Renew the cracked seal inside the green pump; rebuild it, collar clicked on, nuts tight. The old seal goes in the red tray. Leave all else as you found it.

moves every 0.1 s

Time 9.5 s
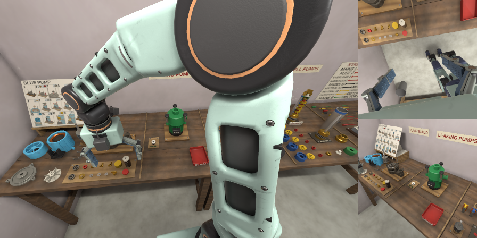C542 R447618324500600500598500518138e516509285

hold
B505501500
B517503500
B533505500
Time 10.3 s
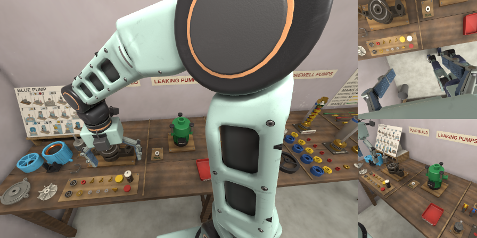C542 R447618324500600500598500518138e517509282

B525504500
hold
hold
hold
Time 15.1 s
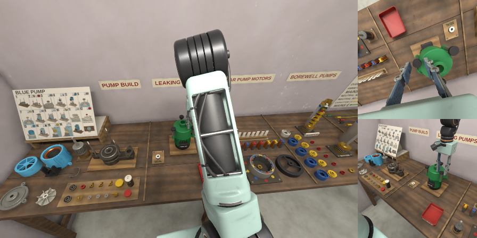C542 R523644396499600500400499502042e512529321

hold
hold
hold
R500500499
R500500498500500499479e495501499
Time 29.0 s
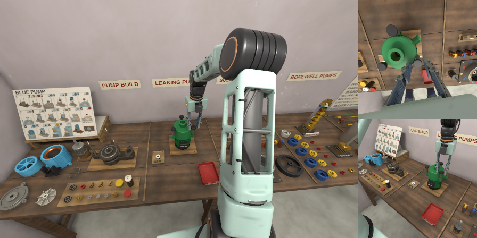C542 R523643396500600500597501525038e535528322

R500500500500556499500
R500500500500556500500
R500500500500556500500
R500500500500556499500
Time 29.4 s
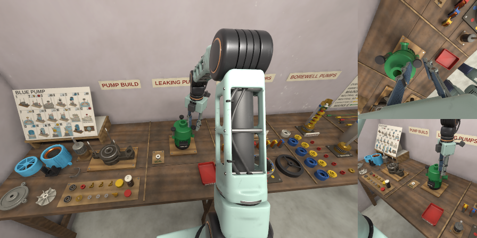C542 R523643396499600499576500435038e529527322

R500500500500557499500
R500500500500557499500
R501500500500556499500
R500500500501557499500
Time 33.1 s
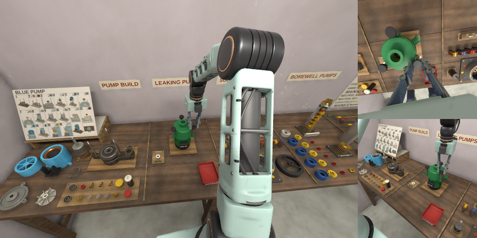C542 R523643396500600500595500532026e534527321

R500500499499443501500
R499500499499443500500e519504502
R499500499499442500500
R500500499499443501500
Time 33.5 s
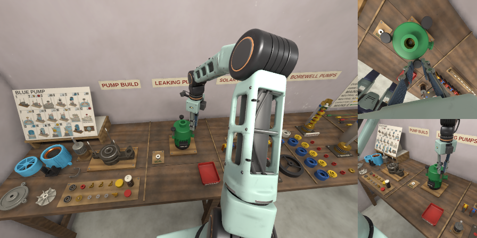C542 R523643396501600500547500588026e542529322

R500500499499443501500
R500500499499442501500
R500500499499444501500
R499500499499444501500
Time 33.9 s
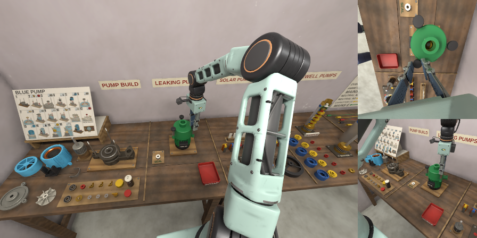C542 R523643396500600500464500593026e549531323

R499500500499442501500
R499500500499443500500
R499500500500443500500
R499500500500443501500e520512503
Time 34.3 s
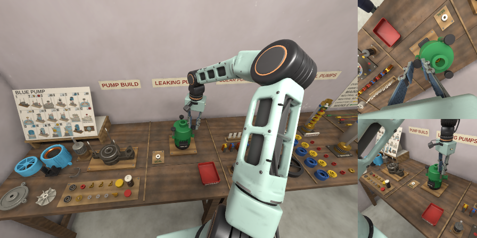C542 R523643396501600500402501521026e556535324

R499500500499446501504
R499498501500468501500
R499496500500489501500
R499496500
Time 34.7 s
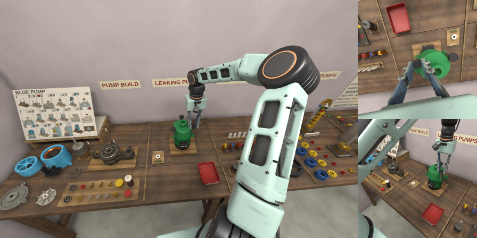C542 R523642396500600500402500482026e561538325

hold
hold
hold
hold
R500490500501517500500
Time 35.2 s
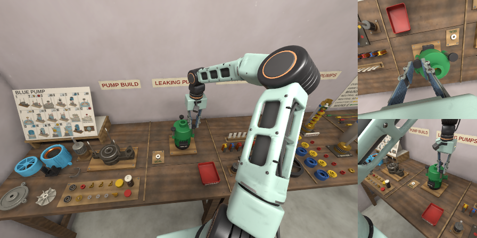C542 R523641396500600499401500485026e561538325

R502482502501534500500
R506483504500544500500
R511492508499550500500
R514504512500551500500
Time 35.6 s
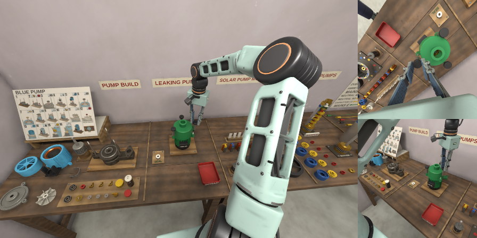C542 R526636398499600500415500552026e556533322

R518512515500552499500
R520521516500551499500
R521528517500552499500
R520531515501551499500e498517515
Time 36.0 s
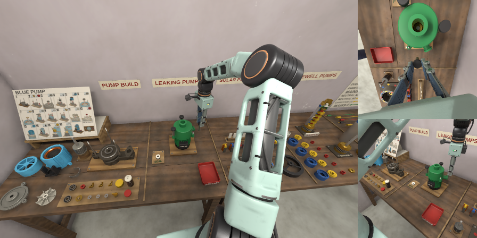C542 R535646405500600499476501597026e553537328

R519533514501552499500e497517515
R517534513501552500500
R514535512501551500500
R512537509500551499500
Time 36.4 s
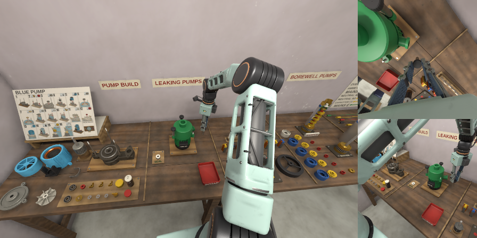C542 R542662411499600499552501585026e551546335

R509537507500551499500
R506536504501551499500
R503532502501549499500
R501524501501536499500
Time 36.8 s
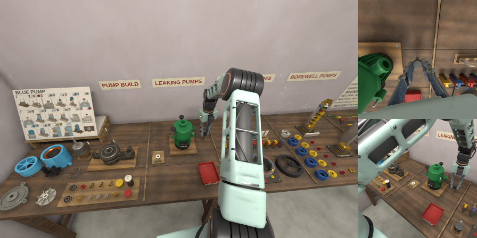C542 R544675412500600500594500535026e545554341

R500518500500521500500
R500509499500509500500
hold
hold
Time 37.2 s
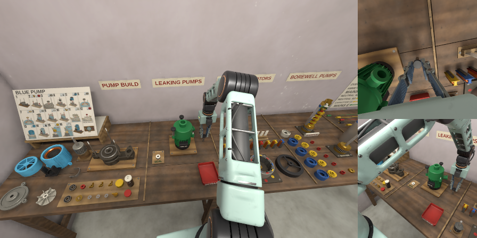C542 R545680413500600500599500515025e543556343

R500501500500500500516
hold
R500501500
hold
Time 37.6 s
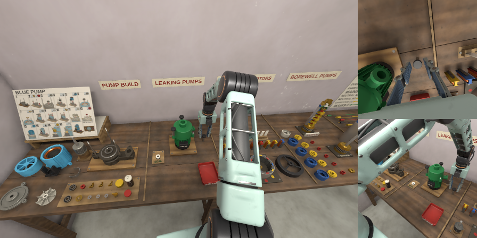C542 R545680412500600500599500515041e543557343

hold
hold
R500486500500513500500
R500471500500527500500
R498459499500537500500
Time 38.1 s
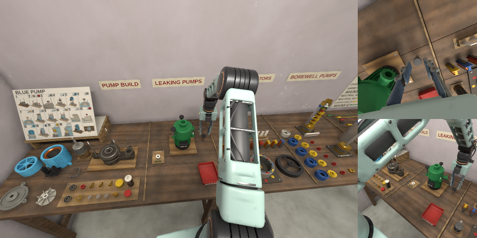C542 R545672412500600500599500488041e541553341

R495454498500545500500
R491452497500548500500
R486451495499549500500
R482453493499549500500e480476483
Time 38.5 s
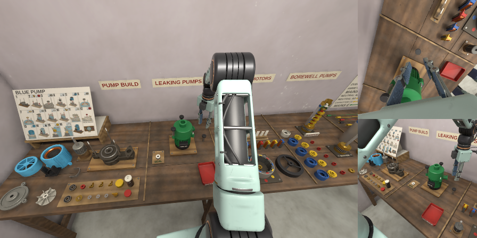C542 R541653411500600500573500431041e533541334

R478455492500549500500e479477481
R474458490500549499500e477480481
R471461489499549499500e476482481
R467463488499549500500e475483481
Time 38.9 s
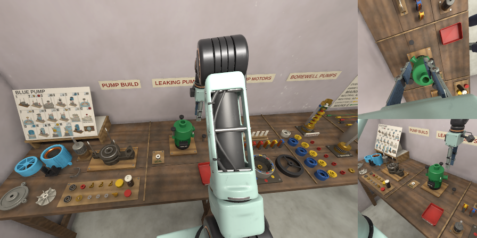C542 R528632406500600500497500400041e523531325

R465468487500548500500e475486480
R461472485500550500500
R459478484499549500500
R458489484499549500500
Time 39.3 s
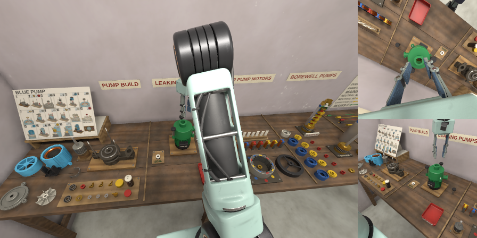C542 R510620400500600500430500429041e512525316

R460502484500548500500
R466517487500544500500
R473531489500537500500e474509499
R483541494499522500500e470515504
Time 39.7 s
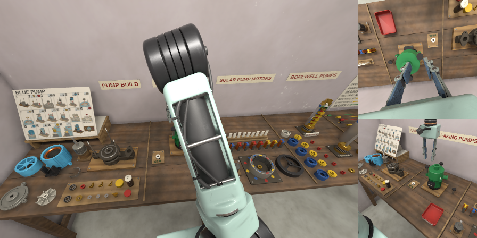C542 R496630394500600500402500481041e501526312

R491543497e474518508
R497535499500501500500
R500524499
R500512500
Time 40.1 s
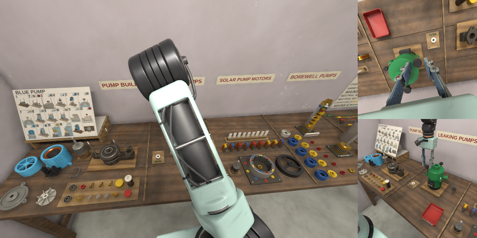C542 R495644394500600499401500484041e493532316

R500504500
hold
hold
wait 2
R500500500500500500480
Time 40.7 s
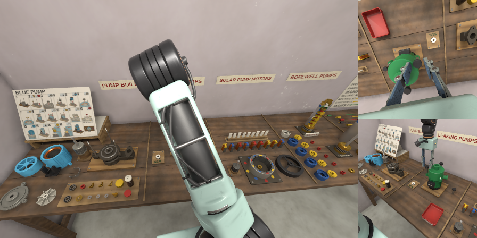C542 R495644394500600500401500484041e493532316

R500500500500496500500
R500500500500476500500
R500500500500454500500
R500500500500445500500
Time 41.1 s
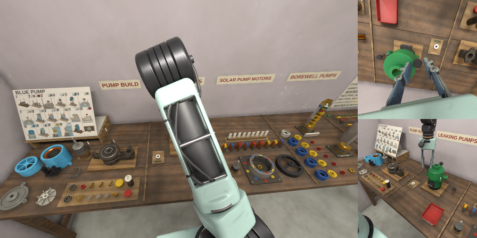C542 R495644394500600500419500441037e496531317

R500500500500443500500
R500499500500443501500
R501499500500443501500
R501499500500444500500
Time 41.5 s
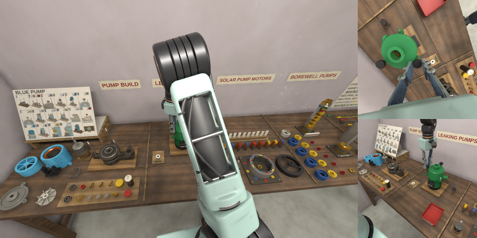C542 R495644393500600500493500400027e503529318

R501499501499443500492
R501499501499443500500
R501499500499443501500
R501499500499444501500
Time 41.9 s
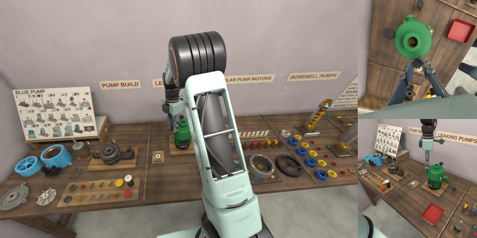C542 R495644394500600500563500422027e510528320

R501499500500443500500
R500499500500443500500
R500499500500443500500
R501499501499443500500
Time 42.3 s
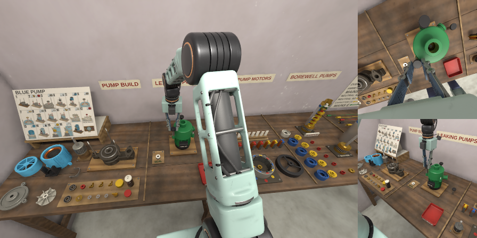C542 R495644393500600500600500498027e516528321

R501499501499443500500
R501499500500443500500
R500499500500443501500
R500499500500444501500
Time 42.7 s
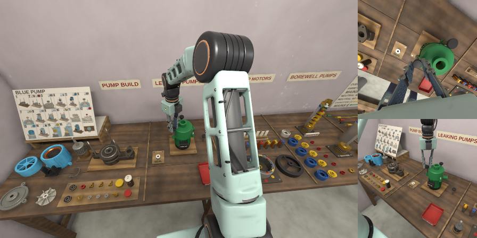C542 R495644394500600500558499582027e523529323

R500499500499443501500
R500499501499443500500
R500499500499442500500
R500499500499443501500
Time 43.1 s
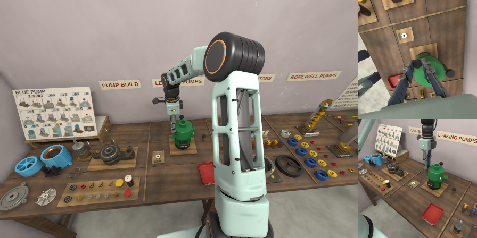C542 R495644394500600501476500597027e529530325

R500499500499443501500e520508507
R500499500499443500500
R500499500499443500500
R500499500499443500500
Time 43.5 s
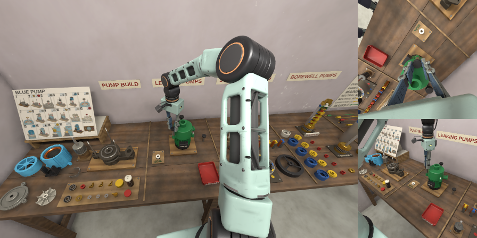C542 R495644393500600500416500554027e537533328

R500499500499443500500
R500499500500444500500
R500499500500447500500
R500499501500468500500
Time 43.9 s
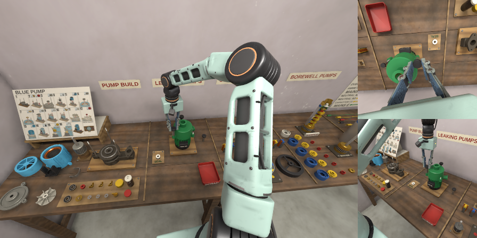C542 R495644393500600500404500473027e543537330

R500499501500488500511
hold
hold
hold
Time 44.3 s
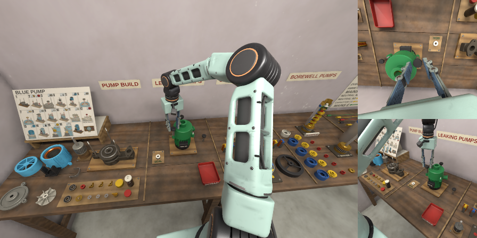C542 R495643394500600500407500463038e544538331

R500501499500505500500
R500501499500524500500
R500500499500545500500
R500500500500556500500
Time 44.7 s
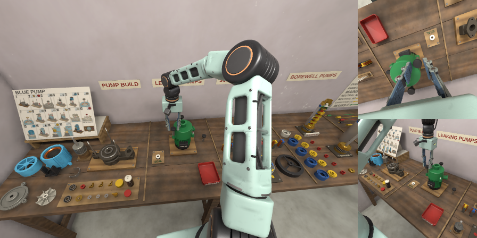C542 R495644394500600500400500497038e541536329

R500500500500557500500
R500500500500556500500
R500499500500557500500
R500500499500556500500
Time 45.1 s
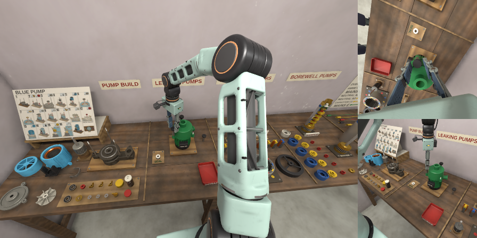C542 R495643394500600500442500582038e534532327

R500500500500557499500
R500500500500556499500
R500500500500557499500
R500500500500557500500e488496496
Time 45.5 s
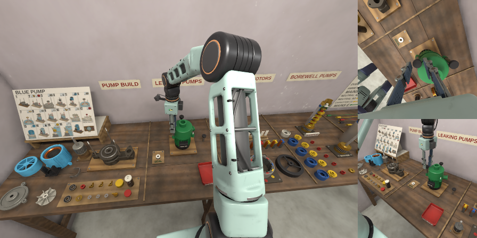C542 R495644394500600500514500599038e527530325

R500500500501557500500
R500500500500557499500
R499499500500556500500
R500500500500557500500
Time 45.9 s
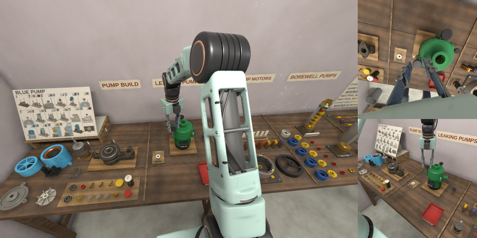C542 R495644394500600500590500544038e521529323

R501500499500556500500
R500500500500557499500
R500500500500556499500
R500500500500557500500
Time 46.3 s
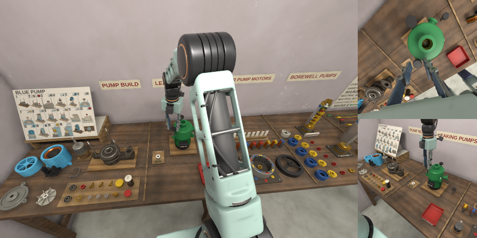C542 R495644394500600500592500460038e514528321

R500500500501557500500
R500500500500556499500
R500500500500557499500
R500501500500556500500
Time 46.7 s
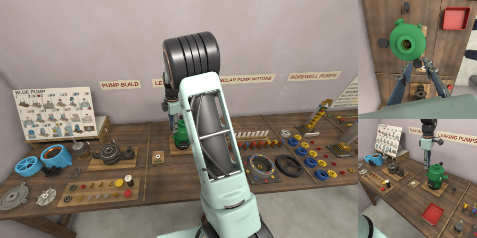C542 R495644394500600500529500404038e507529319

R500500500501557500500
R500500500500557499500
R500500500500558500500
R500500500501556500500
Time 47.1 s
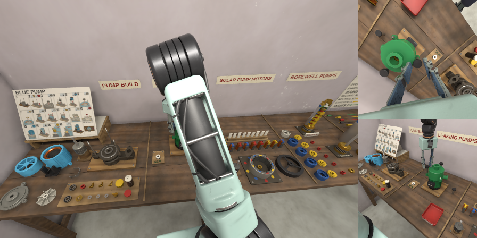C542 R495644394500600500446500416038e500530317

R500500500500557499500e487504496
R500500500500557499500
R500500500500553500483
R500500500500533500500
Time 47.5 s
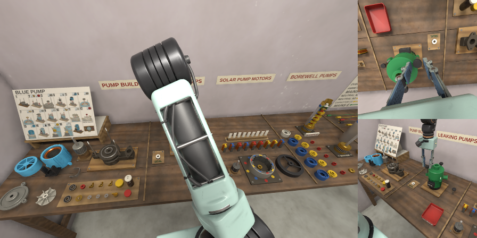C542 R495643394500600500402500480035e494532316

R500500500500511500500
hold
hold
hold
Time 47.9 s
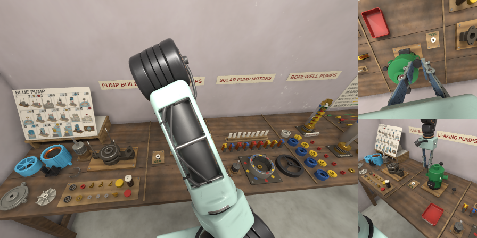C542 R494643394500600500401499484026e494532316

R501500500500500499493
R501500500500500499504
hold
hold
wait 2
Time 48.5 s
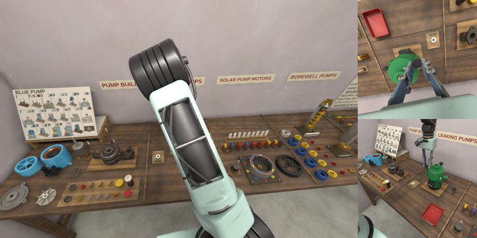C542 R495643394500600500401500484026e494532316

R501500500500476500500
R501500500500452500500
R501500500500443500500
R501500500500442500500
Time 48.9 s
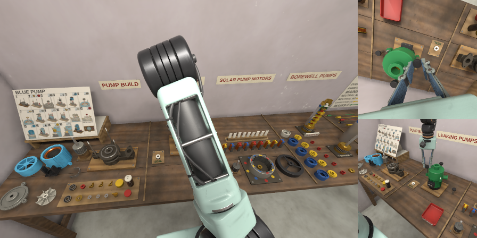C542 R495643394500600500426500433026e498530317

R501500500500443500500
R501500500500443501500
R501500500499443501500
R501500500499443500500
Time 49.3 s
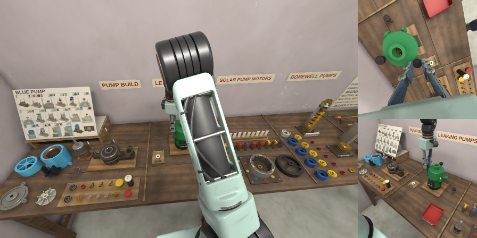C542 R495643394500600500492500400026e505529318

R501500500500443500500
R500500500500442500500
R500500500499444500500
R500500500499444501500
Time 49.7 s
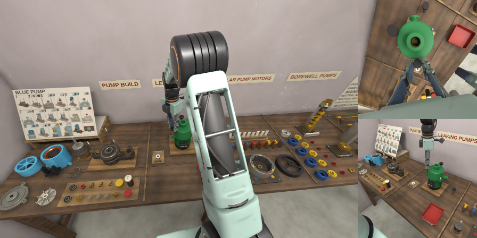C542 R495643394500600500578500438025e511528320

R500500500499443501500
R500500500500443500500
R500500500500443500500
R501500500499443500500
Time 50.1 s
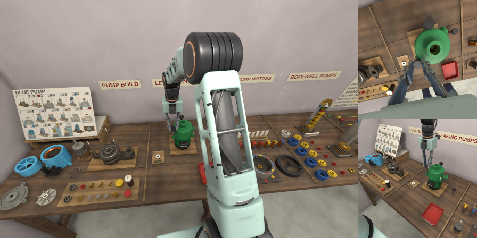C542 R495643394500600500598500519025e518528322

R501500500499443500500
R501500500499443501500
R501500500499443501500
R501500500499444500500
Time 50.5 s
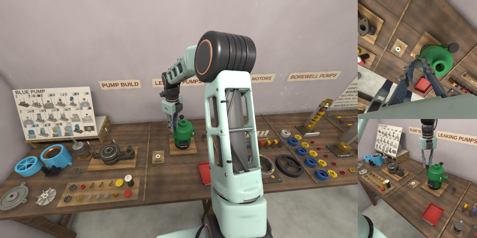C542 R495643394500600500549500587025e524529324

R501500500500443500500
R501500500499442500500
R501500500499444500500
R501500500499443501500
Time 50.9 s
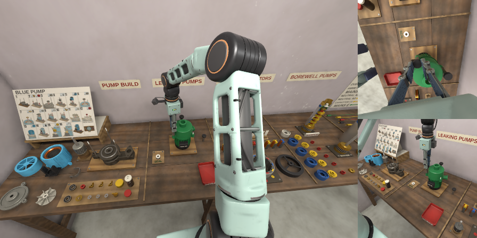C542 R495643394500600500465500594025e531531326

R501500501499443501500e520508507
R501500501500443500500
R501500501500444500500
R500500501500443500500
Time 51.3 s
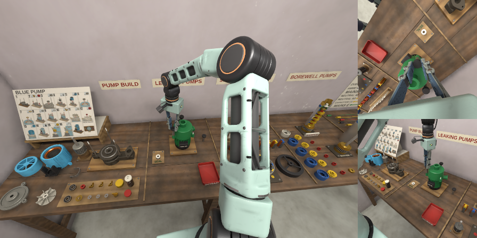C542 R495643394500600500406500535025e539534328

R500500501500443500500
R500500501500447500500
R500500501500467500500
R500500501500488500513
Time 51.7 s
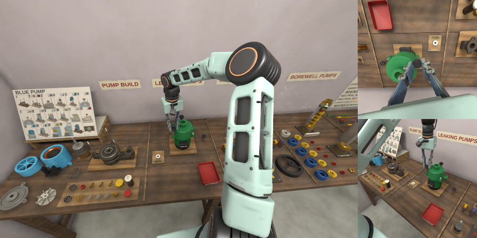C542 R495643393500600500406501465025e544537330

hold
hold
hold
R500500499499504500500
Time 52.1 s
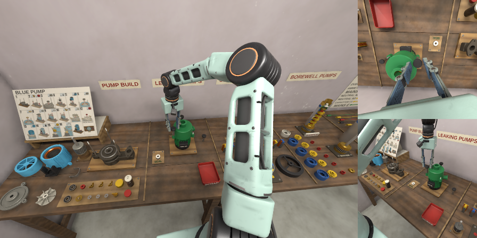C542 R495643394500600500407501463038e544537330

R500500500500524500500
R500500500500545500500
R499500499500555500500
R500500500500557500500
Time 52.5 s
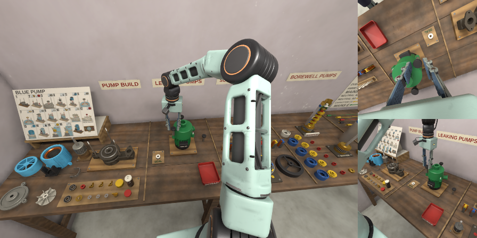C542 R495643394500600500402500520038e539535329

R500500500500557500500
R500500500501557500500e487493495
R500500500501557499500
R500500500500556499500
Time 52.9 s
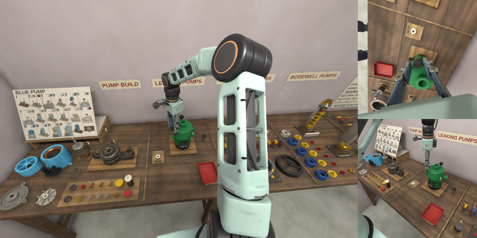C542 R495643394500600500442500582038e533531326

R499500500500557500500
R500500500500556500500
R501499500500556500500
R500500500500557500500
